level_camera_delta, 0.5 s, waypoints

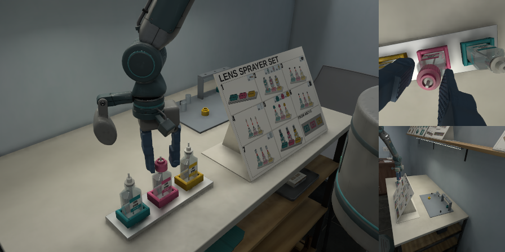R -83 417 583, 0 100 1, -96 1 -29, 37. Base. Camera 532, 0 48 88, 100 1 0

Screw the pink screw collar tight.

R513500489499368500500 B500500500
